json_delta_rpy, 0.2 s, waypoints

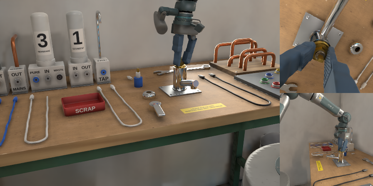R 530 169 113, -5 12 -99, -30 94 13, 23. Camera -400 479 360, 92 -16 -35, -19 -98 -3

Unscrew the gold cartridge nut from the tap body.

{"arm": {"position": {"x": -4.8, "y": -4.9, "z": 0.9}, "rotation": {"roll": 0.6, "pitch": 0.3, "yaw": 50.4}, "grip": 0.01}}
